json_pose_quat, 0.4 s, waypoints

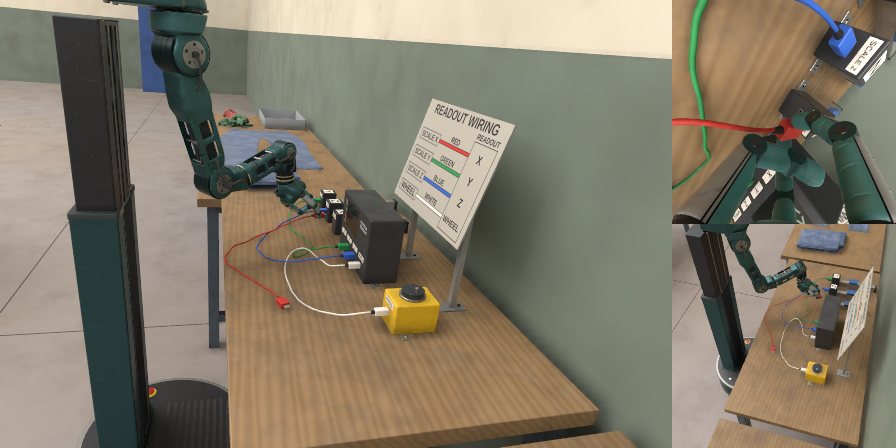R 477 212 68, 71 1 -70, 70 1 71, 28, tips 0 29 106, 16 9 153, -16 9 154. Base. Camera 173 -1224 620, 24 90 -37, 97 -22 9
{"arm": {"position": [0.477, 0.212, 0.068], "rotation": [0.272, 0.647, 0.656, 0.276], "gripper": 0.028, "thumb": [0.000, 0.029, 0.106], "index": [0.016, 0.009, 0.153], "middle": [-0.016, 0.009, 0.154]}, "base": [0.000, 0.000, 0.000]}

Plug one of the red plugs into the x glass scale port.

{"arm": {"position": [0.499, 0.213, 0.044], "rotation": [0.244, 0.656, 0.669, 0.249], "gripper": 0.014, "thumb": [0.000, 0.029, 0.107], "index": [-0.005, -0.003, 0.141], "middle": [0.005, -0.003, 0.140]}, "base": [0.000, 0.000, -0.001]}
